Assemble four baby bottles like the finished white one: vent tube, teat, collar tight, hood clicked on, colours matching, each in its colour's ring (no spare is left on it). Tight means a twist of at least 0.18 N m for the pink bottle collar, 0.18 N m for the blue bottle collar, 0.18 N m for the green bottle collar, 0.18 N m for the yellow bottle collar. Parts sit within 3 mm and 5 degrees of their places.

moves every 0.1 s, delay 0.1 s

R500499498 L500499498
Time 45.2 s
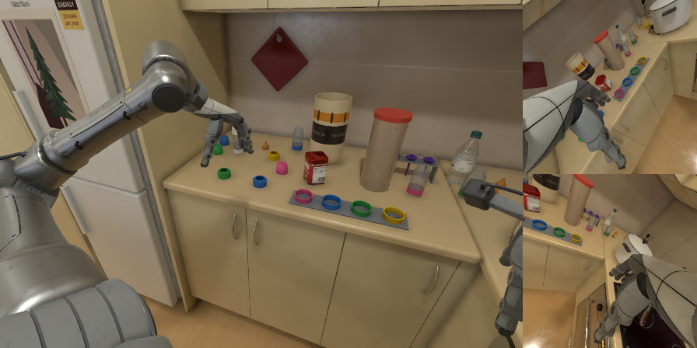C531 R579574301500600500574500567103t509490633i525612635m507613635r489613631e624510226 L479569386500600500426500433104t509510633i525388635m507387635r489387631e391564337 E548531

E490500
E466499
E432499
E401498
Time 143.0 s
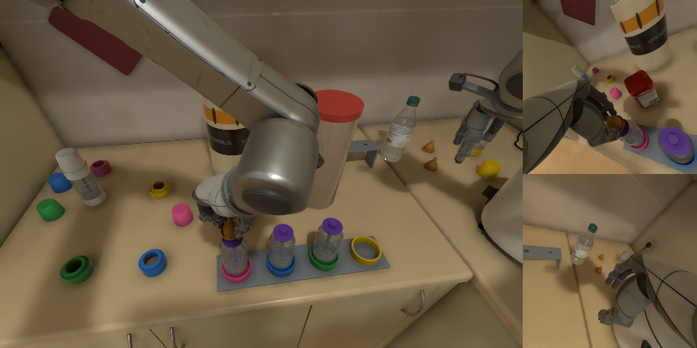C543 R606581359500600501560500580051t513517634i526584635m507584635r490544571e642517269 L485594318500600500575500433023t515470635i526430636m506431636r489456569e440489305 E492542

L497509499
L497511499r500500501
L498510499
L499508499
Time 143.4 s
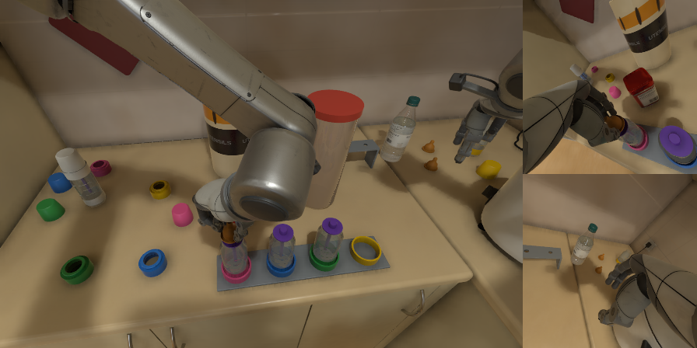C543 R606581359500600501560500580051t513517634i526584635m507584635r490544571e642517269 L484598318500600500575500433023t515470635i526430636m506431636r489456569e441492307 E492542

L499505498
L499502498
hold
hold
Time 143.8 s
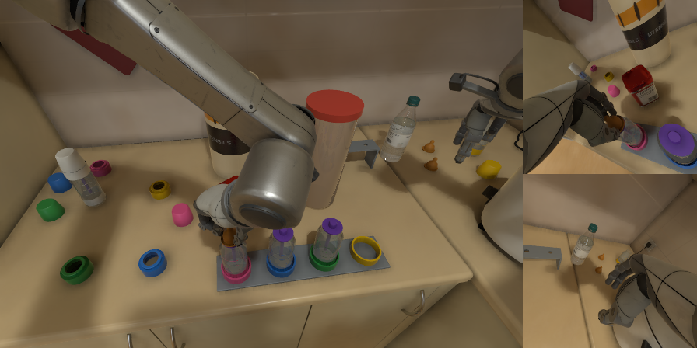C543 R606581359500600501560500580051t513517634i526584635m507584635r490544571e642517269 L484600318500600500575500433023t515470635i526430636m506431636r489456570e442493308 E492542

R503501505t500503500i500497500m500497500 L499499499t500499500i500501500
R508503512500499500500t500504500i500498500m500498500r500500499 L499498499t500501500i500500501m500500501
R514509519t500501500i500499500m500499500r500499500 Li500499500m500499500
R518515525500499500500t500502500i500499500m500499500 L499498499t500501500
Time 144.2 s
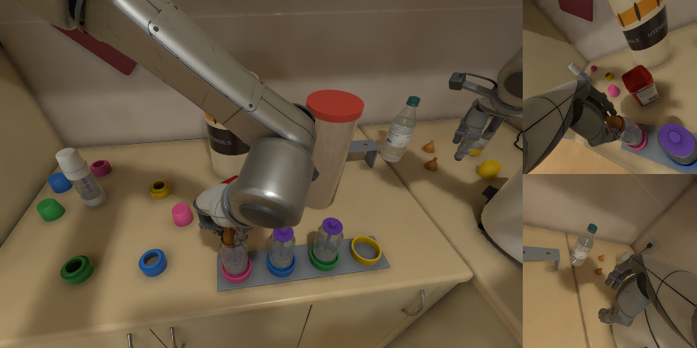C543 R610584365499600500559500581046t514520634i526582635m507582635r490544571e641516271 L484600318500600500575500433025t515471635i526429636m506430636r489456570e441492308 E492542

R522520531t500506500i500497500m500497500r500500499 L499497499t500501500i500498499m500498499
R524523534501498499500t500501500i500500501m500499500r500501500e490497525 L499495499t500501500
R525524535t500499500r500500501 L499489499t499504500i500495500m500495500
R525524535501498500500i500501500 L499481498t499507499i500493500m500492500r500500501
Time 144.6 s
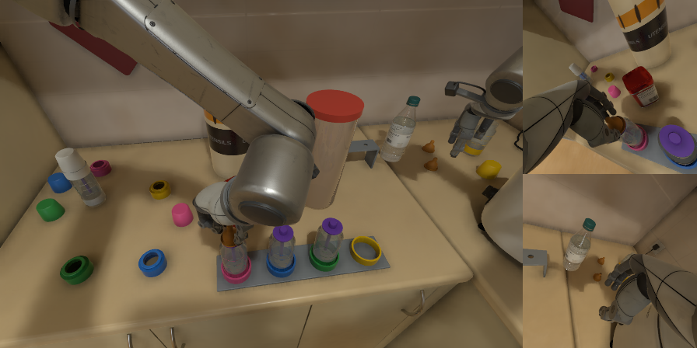C543 R620594380500600499557501582043t514521634i526582636m507581635r490544571e637516282 L484597318500600500575500433029t515473635i526427635m506428636r489456570e440491306 E492542

R525525534 L499470497t499508499i500491500m500490500
R525524535502498500500 L497461496500499499500i500494500r500501501e483479482
R523523535 L490456491500498499500m500497500e477476477
R522523534502498499500 L482454485499496500500e472476474
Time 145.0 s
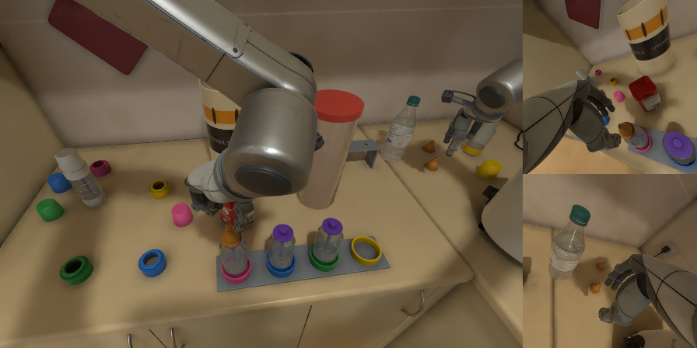C543 R631606396499600498555502583045t514520634i526582635m507581635r490543572e632521295 L483581316501600501576500435046t514480634i526418636m507418636r489457571e432481298 E492542

R519521530502498499500 L475457481499495500500
R515519525 L469461479500494500500
R509516516502499499500 L464465477500494501500
R504512508 L462468477499494501500
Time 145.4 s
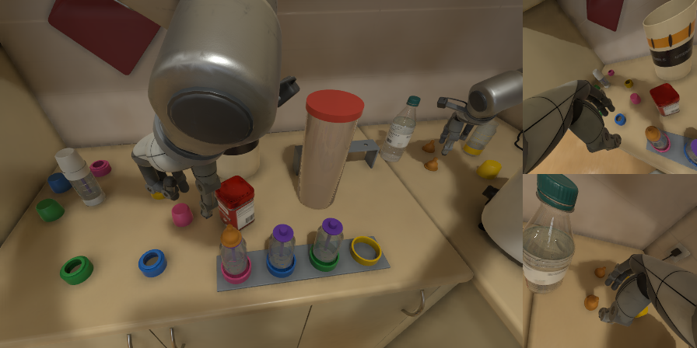C543 R638615407500600499553501585045t514520634i526582635m507581635r490543572e627530305 L470564308501600501581500441046t514480634i526418636m507418636r489457571e416473284 E492542

R502508503 L459471478499493501500e458494467
R500505500 L457472479499493501500e457497465
L455474481499493501500e456503465
L453476484500492501500e456508465
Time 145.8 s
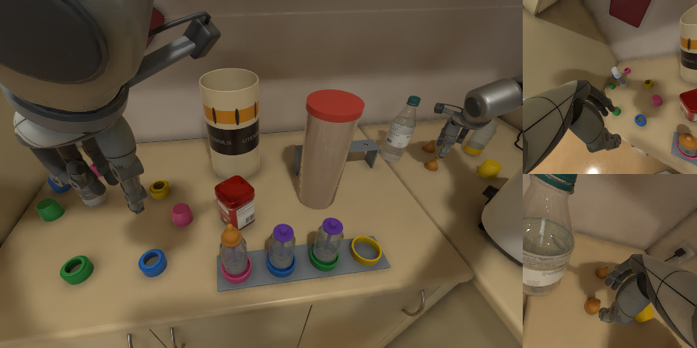C543 R639618408500600500553500585045t514520634i526582635m507581635r490543572e627532307 L452551300501600500586499449046t514480634i526418636m507418636r489457571e395472268 E492542

L452478487500492501500e457513465
L451480488499492501500e458518466
L449482491499492501500e461522467
L448483494500491501500e464524469
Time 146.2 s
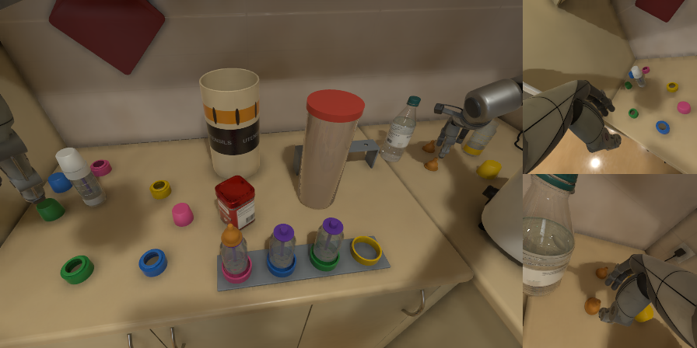C543 R639618408500600500553500585045t514520634i526582635m507581635r490543572e627532307 L431542295501600500591499460046t514480634i526418636m507418636r489457571e376479251 E492542

L447486497500491501500e468526471
L446490500500491502500e472527474
L446494504500491502500e478524476
L447499508500491501500e483520477
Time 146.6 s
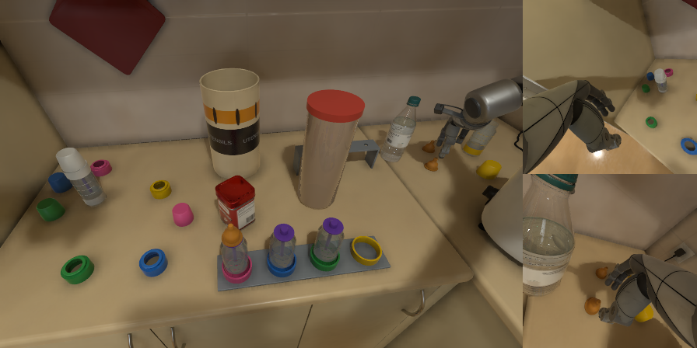C543 R639618409500600500553500585045t514520634i526582635m507581635r490543572e628532307 L409537295501600500596499472046t513480634i526418636m507418636r489457571e363492238 E492542

L448508512500492501500e486519483
L451516515500492502500
L458527517500493502500
L467536517501494502500
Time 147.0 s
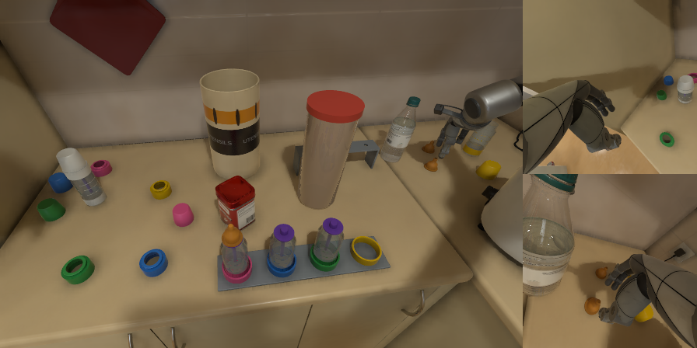C543 R639618409500600500553500585045t514520634i526582635m507581635r490543572e628532307 L388545302501600499599499483046t513480634i526418636m507418636r489457571e357501232 E492542

L477540513501496502500
L486540508501497501500
L492533504
L496524501
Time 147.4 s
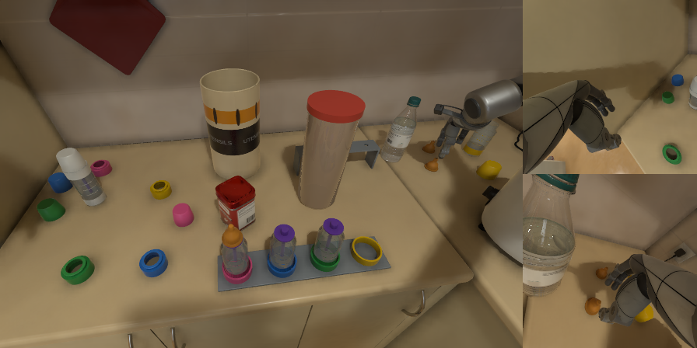C543 R639618408500600500553500585045t514520634i526582635m507581635r490543572e628532307 L381561306500600499599500488046t513480634i526418636m507418636r489457571e355505234 E492542

L498516500
L499511499
L500505499
hold
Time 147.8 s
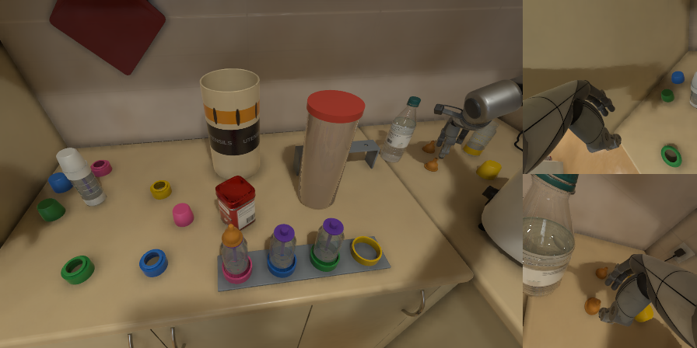C543 R639618408500600500553500585045t514520634i526582635m507581635r490543572e628532307 L381566307500600500599500488046t513480634i526418636m507418636r489457571e354506235 E492542

L499500498
hold
hold
hold
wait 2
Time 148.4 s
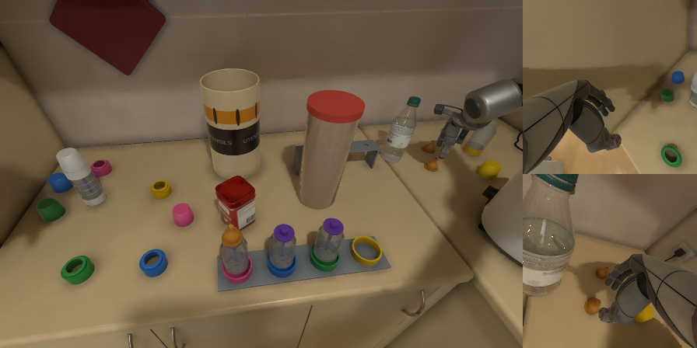C543 R639618408500600500553500585045t514520634i526582635m507581635r490543572e628532307 L381566306500600500599500488046t513480634i526418636m507418636r489457571e354506234 E492542

R498499498
hold
R498498499
R499498499
hold
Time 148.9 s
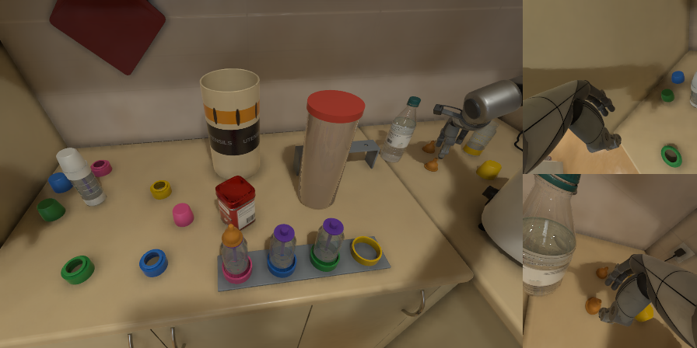C543 R638618408500600500553500585045t514520634i526582635m507581635r490543572e627532307 L381566306500600500599500488046t513480634i526418636m507418636r489457571e354506234 E492542

R500500499
R500506499
R499513498
R499519498
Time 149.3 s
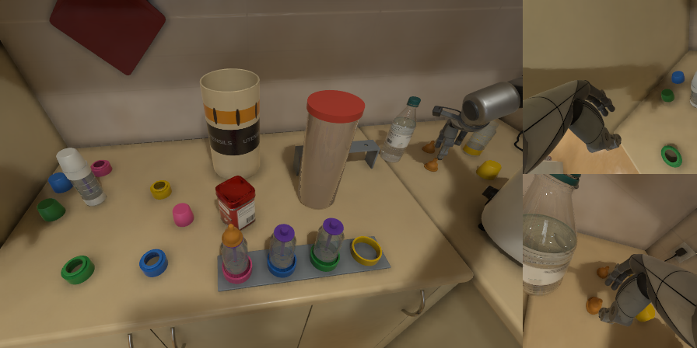C543 R639621408500600500553500585045t514520634i526582635m507581635r490543572e627533308 L381566306500600500599500488046t513480634i526418636m507418636r489457571e354506235 E492542

R499520499
R500519499
R500517499t500502500i500499500m500499500
R499513499t501505500i500495500m500495500
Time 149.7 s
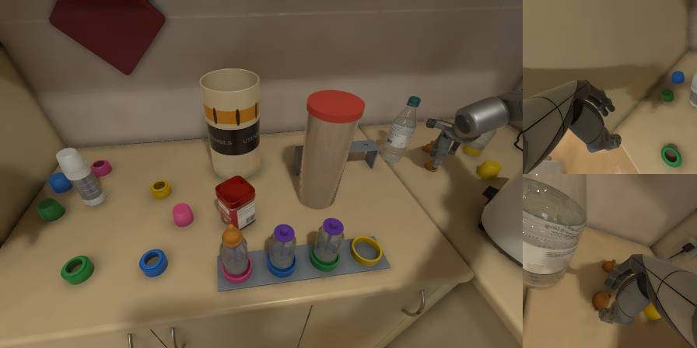C543 R639630408500600500553500585045t514520634i526581635m507581635r490543572e626538310 L381566306500600500599500488046t513480634i526418636m507418636r489457571e354506234 E492542

R499507499t501508500i500492500m500492500
Rt502510500i500490500m500490500
Rt500503500i500499500m500499500r500500499
Rt500498500i500499500m499500500
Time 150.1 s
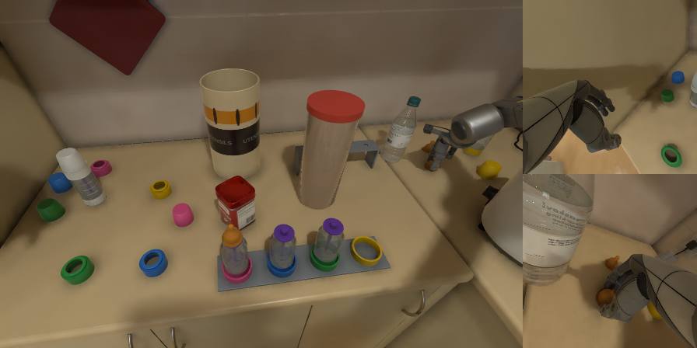C543 R639632408500600500553500585027t515529634i526573635m507573635r490543572e626539310 L381566306500600500599500488046t513480634i526418636m507418636r489457571e354506234 E492542

Rt500498500i500497500m500498500
Rt500503500i500497500m500497500
Rt501508499i499496499m500496499r500501498
Rt500502500i500498500m500498500r500500501
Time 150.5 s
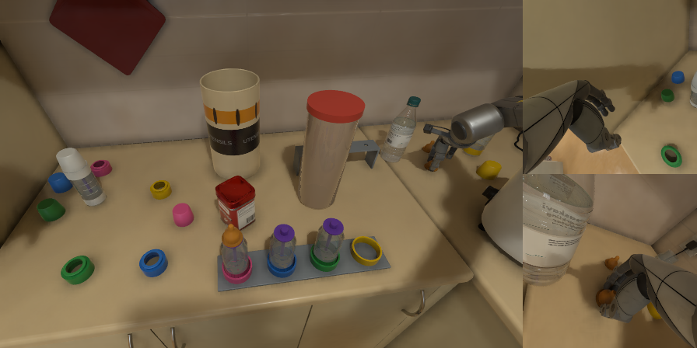C543 R639632408500600500553500585026t515529634i526571635m507571635r490543570e626539310 L381566306500600500599500488046t513480634i526418636m507418636r489457571e354506234 E492542

Rt500502500r500500501
Rt500506499i500496499m500497499r500500499
Rt501511497i499494498m500495498r500500497
Rt501511497r500500497
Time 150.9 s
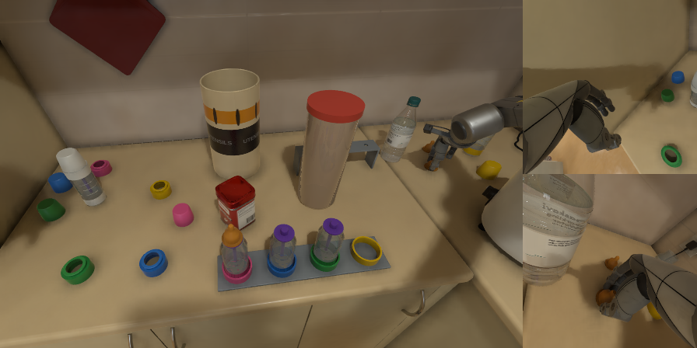C543 R639632408500600500553500585024t515530634i526570635m507570635r490544569e626539310 L381566306500600500599500488046t513480634i526418636m507418636r489457571e354506234 E492542

Rt501511497i499494498m500494498r500500497
R500498498t500510498i499494499r500500497
R500491498t500510498r500500497
R498482497500501500500t500510498r500500497
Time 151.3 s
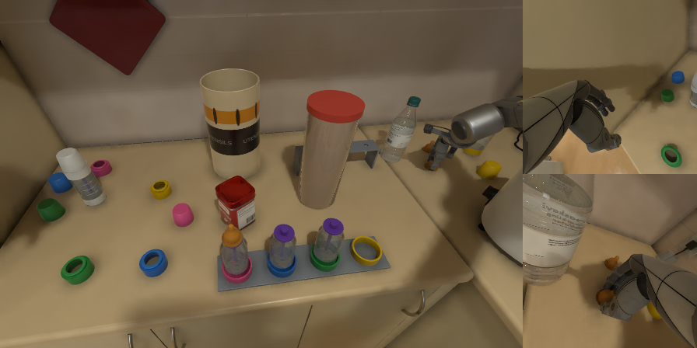C543 R639631408500600500553500585022t515531634i525569635m507569635r490543566e626538310 L381566306500600500599500488046t513480634i526418636m507418636r489457571e354506234 E492542

R493473491500504500500t500510498r500501497e500479495
R488467484500507500500t500509498i500496499m499497499r500501497e500470491 Le503495502
R481464476500509500500t500507498i500497499e501466487
R475466469499511500500t499505499m500498500r499501498e505472482
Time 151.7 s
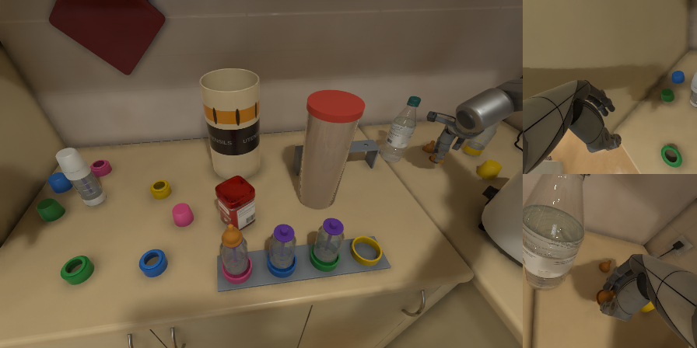C543 R634618402500600501561499580021t515531634i526568635m506569635r490544562e627526305 L381566306500600500599500488046t513480634i526418636m507418636r489457571e355505234 E492542

R471468466499511500500t499504499i499498500m500499500r499502499e508480481
R469470466499511500500t499503499r500501501
R468473466498512500500t499503499i500499500r500500502
R466476465498512500500t499502499r500499503
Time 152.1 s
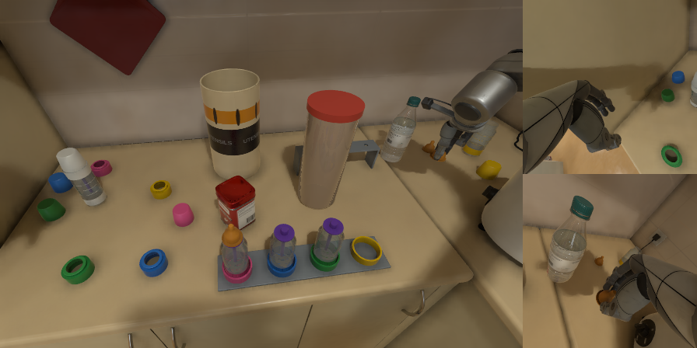C543 R621605388500600502573499568022t515530634i525569636m506569635r489546562e631517296 L381566307500600500599500488046t513480634i526418636m507418636r489457571e355505235 E492542

R464477465498512500500t499502500m500499500r500499503
R464478465498512500500t499502500
R463479466498512500500t499505499m500498499 L500499499
R462481467498512500500t499504498m500499499e490485505
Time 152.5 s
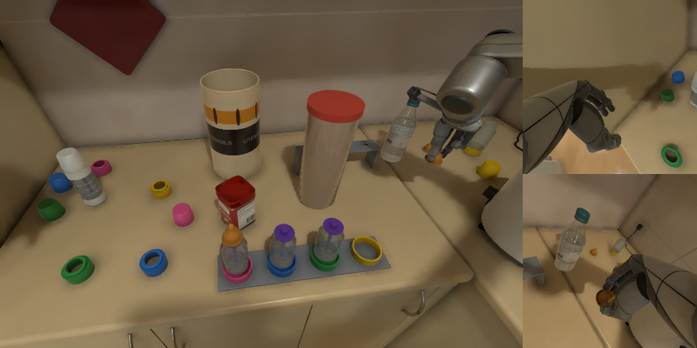C543 R605596373500600501584499554023t515530634i526569636m506569635r489545565e631512293 L381566307500600500599500488046t513480634i526418636m507418636r489457571e355505235 E492542

R461482467498512500500t499505499i500498500m500498500
R460483467499512500500t499503500
R459485467499512500500t499507499i499496499m500496499
R459487467498513500500t499508498r500500498
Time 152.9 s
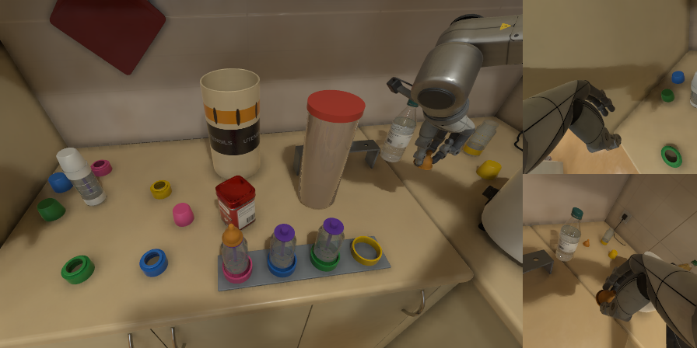C543 R588589359500600502593499537022t515530634i526568636m507569636r489545565e626506296 L381566307500600500599500488046t513480634i526418636m507418636r489457571e355505235 E492542

R458488468498513500500t499507499e474485521
R457490469498513500500t499505499m500497499r500500499e468481522
R456492470498513501500t499504499i500498499m500498499r500500501e465482523
R455494470499513501500t499504499i500498500m500498500r500500502e464486524
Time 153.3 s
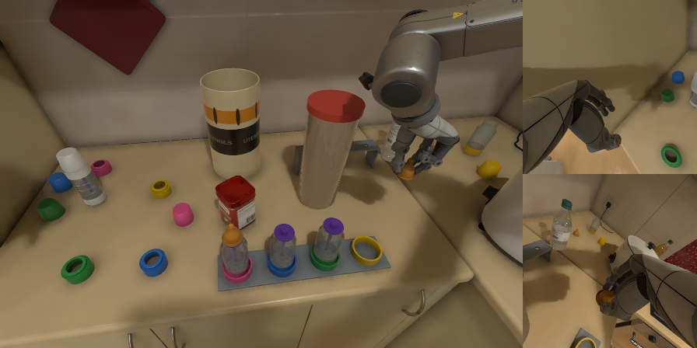C543 R570584346500600501598500518022t515530635i526568635m507569635r489545564e613499304 L381566307500600500599500488046t513480634i526418636m507418636r489457571e355505235 E492542

R455496470499514500500t499503499i500499500r500500503e461490525
R455499471498514500500t499503500m500499500r500499503e459494526
R455503472498514501500t500503499e458497526
R456507474499514501500t500503499r500499502e457500525
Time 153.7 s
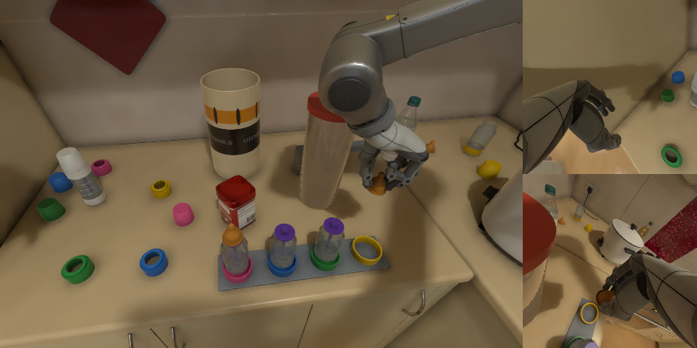C543 R550584334500600501600500498022t515530635i526568636m507569636r489544567e596495315 L381566307500600500599500488046t513480634i526418636m507418636r489457571e355505235 E492542

R462512478499513501500t500503499e461504522
R470515482499511501500t500502500r500500502
R481516488499508501500
R491515494499505501500
